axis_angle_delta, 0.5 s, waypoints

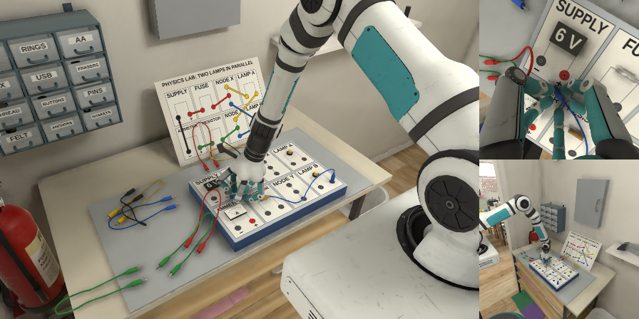R 594 24 67, 11 27 -96, -37 -88 -29, 36, tips 0 -26 133, 18 -6 141, 15 21 132, -16 21 132, -17 -6 141. Base. Camera -42 413 811, 66 -41 -63, -52 -85 1

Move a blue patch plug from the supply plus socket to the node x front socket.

position: 0.0 0.0 -0.4; rotation: -0.15 -0.83 -0.54 0.1; gripper: 3.6; thumb: 0.0 0.1 0.0; index: -0.3 0.1 -0.1; middle: 0.1 0.0 0.1; ring: 0.0 0.0 0.1; little: 0.3 0.1 -0.2
base: 0.0 0.0 0.0
